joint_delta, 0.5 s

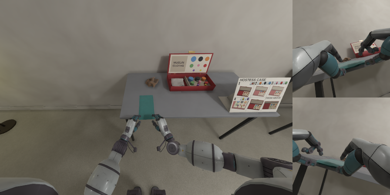R joints 31 47 -80 106 -86 -53 142, 530 -59 24, 72 48 -50, 57 0 82, 17, tips 21 32 153, 22 85 155, 9 54 93. L joints -9 13 -16 106 -5 13 27, 526 57 18, 74 -45 -50, -56 -1 -83, 17, tips 21 -32 153, 23 -84 155, 9 -55 93. Torso joints 555. Base. Head 0 48. Camera 125 0 734, 67 0 -74, 0 -100 0

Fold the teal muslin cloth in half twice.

R500487495469461483526501t500500500i500500500m500500500 L512512485473567535436499t500500500i499500500m500501499 B500500500 E500500
